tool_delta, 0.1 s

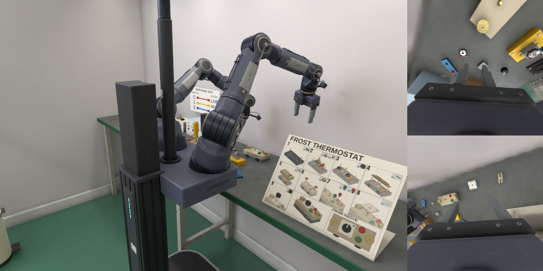R 474 321 1247, 3 97 23, 48 19 -86, 78. L 195 504 1512, -25 97 5, -28 -2 -96, 30. Base. Camera 612, 0 31 95, 100 0 0

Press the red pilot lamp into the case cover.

R496495534503494537496 L459469509492494470503 B500500500
